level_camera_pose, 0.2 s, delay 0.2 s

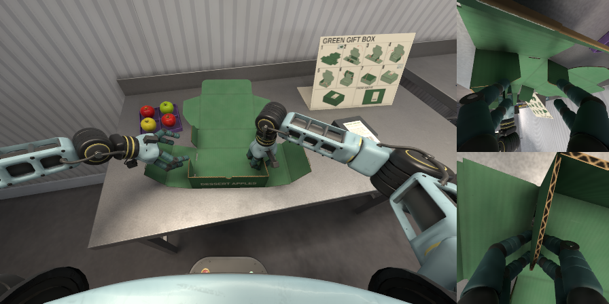R 113 539 339, 0 100 0, -96 0 -28, 0, tips 19 -6 130, 19 7 130, -19 4 130, -19 -5 130. L -165 450 333, 62 66 43, -44 -17 88, 70, tips 19 44 131, 19 -43 131, -19 -43 131, -19 43 131. Base. Head 0 54. Camera 562, 0 81 59, 100 0 0
R528635335500600500404500472000t500500500i500500500m500500500r500500500 L459613333562566543456483588070t500500500i500500500m500500500r500500500 B500500500 E500500

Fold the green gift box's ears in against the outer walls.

Rt499525484i501463470m500466472r500534473 L461614334561566545454483587071
